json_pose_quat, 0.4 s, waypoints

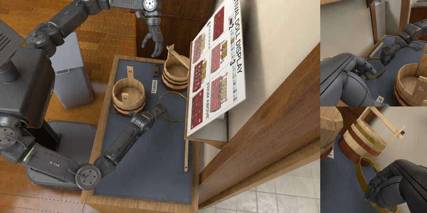R 598 86 72, 20 27 -94, 56 76 34, 0, tips 14 35 104, 18 47 106, 4 44 106, -11 42 102, -23 41 92. L 516 308 259, -37 -39 -84, -76 65 4, 57, tips 12 -5 104, 18 -74 105, 4 -74 105, -11 -74 102, -23 -74 92. Base. Camera 571 -463 1183, 2 46 -89, 99 8 6
{"right": {"position": [0.598, 0.086, 0.072], "rotation": [0.056, 0.309, 0.935, 0.162], "gripper": 0.000, "thumb": [0.014, 0.035, 0.104], "index": [0.018, 0.047, 0.106], "middle": [0.004, 0.044, 0.106], "ring": [-0.011, 0.042, 0.102], "little": [-0.023, 0.041, 0.092]}, "left": {"position": [0.516, 0.308, 0.259], "rotation": [0.263, 0.409, -0.868, 0.102], "gripper": 0.057, "thumb": [0.012, -0.005, 0.104], "index": [0.018, -0.074, 0.105], "middle": [0.004, -0.074, 0.105], "ring": [-0.011, -0.074, 0.102], "little": [-0.023, -0.074, 0.092]}, "base": [0.000, 0.000, 0.000]}

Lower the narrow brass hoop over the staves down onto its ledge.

{"right": {"position": [0.575, 0.087, 0.228], "rotation": [0.124, 0.290, 0.935, 0.163], "thumb": [0.014, 0.051, 0.098], "index": [0.017, 0.036, 0.101], "middle": [0.004, 0.038, 0.103], "ring": [-0.010, 0.040, 0.101], "little": [-0.024, 0.041, 0.092]}, "left": {"position": [0.515, 0.307, 0.259], "ring": [-0.011, -0.075, 0.102], "little": [-0.023, -0.076, 0.092]}}
